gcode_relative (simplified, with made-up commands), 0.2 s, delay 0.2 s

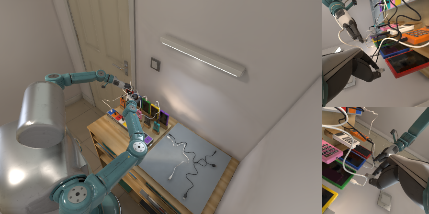R 620 229 1039, 94 19 -28, -20 98 0, 2, tips 16 36 124, 16 60 125, 7 45 63. L 645 396 1014, 87 6 -49, -11 99 -7, 0, tips 12 -37 124, 16 -57 125, 6 -45 63. Base. Camera 130 -502 1843, 49 50 -71, 77 -63 9

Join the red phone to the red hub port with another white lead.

T1 G91 G1 X0.0 Y0.0 Z0.0 A0.0 B0.0 C0.0 S0.0
T2 G91 G1 X-0.6 Y1.6 Z-5.0 A-3.9 B-0.4 C0.0 S0.0
